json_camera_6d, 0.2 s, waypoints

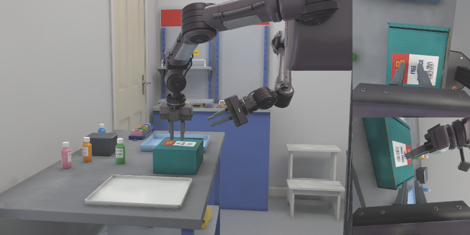R 131 14 1556, -91 40 8, -41 -91 -5, 14. L 3 67 1513, 3 92 39, 98 4 -17, 27. Base. Camera 388, -1 -99 -14
{"right": {"position": [0.131, 0.014, 1.556], "rotation": [-0.050, 0.076, -0.996, -0.409, -0.911, -0.049], "gripper": 0.014}, "left": {"position": [0.003, 0.067, 1.513], "rotation": [0.173, -0.386, 0.906, 0.985, 0.041, -0.170], "gripper": 0.027}, "base": [0.000, 0.000, 0.000]}

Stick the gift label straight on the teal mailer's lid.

{"right": {"position": [0.145, -0.013, 1.586], "rotation": [-0.040, 0.087, -0.995, -0.407, -0.911, -0.064], "gripper": 0.014}, "left": {"position": [0.037, 0.076, 1.508], "rotation": [0.173, -0.387, 0.906, 0.984, 0.039, -0.171], "gripper": 0.027}, "base": [0.000, 0.000, 0.000]}
